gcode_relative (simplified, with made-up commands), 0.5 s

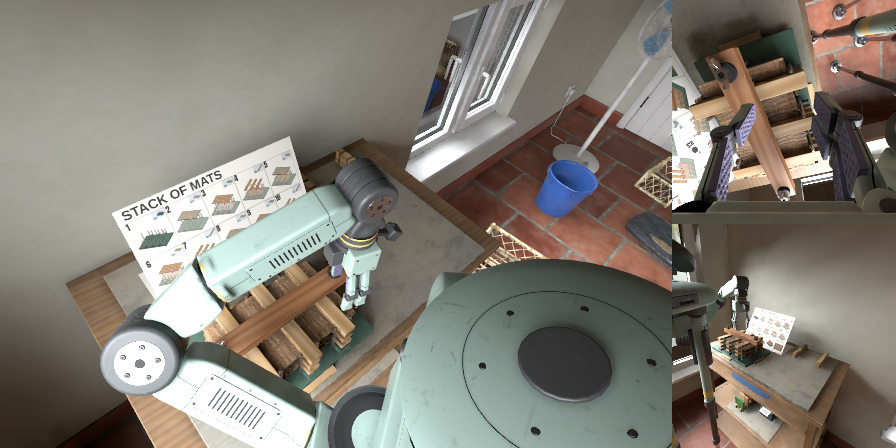R 341 -238 253, 0 0 -100, -68 74 0, 60. Base. Camera 294 171 891, 13 -64 -76, -94 -31 11

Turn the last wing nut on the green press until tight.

M2
